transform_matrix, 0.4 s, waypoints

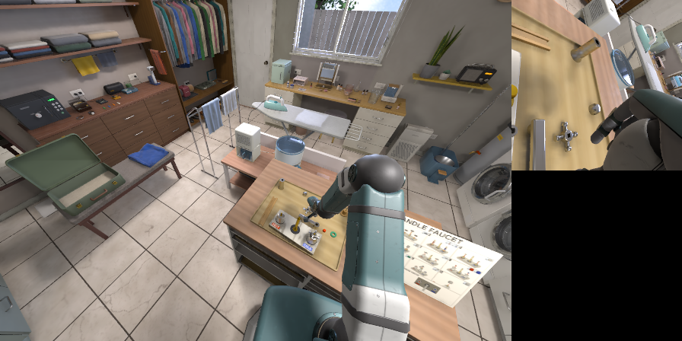R 581 62 127, 11 -24 -96, 90 44 -1, 22, tips 15 21 124, 16 72 125, 6 44 74. Base. Camera 17 199 941, 66 22 -71, 32 -95 0
matrix: -0.428 0.897 0.111 0.581 0.864 0.442 -0.240 0.062 -0.264 -0.007 -0.965 0.127; gripper: 0.022; thumb: 0.015 0.021 0.124; index: 0.016 0.072 0.125; middle: 0.006 0.044 0.074
base: 0.000 0.000 0.000

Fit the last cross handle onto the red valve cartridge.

matrix: -0.436 0.891 0.125 0.651 0.857 0.454 -0.243 0.077 -0.273 0.001 -0.962 0.064; gripper: 0.021; middle: 0.006 0.044 0.073
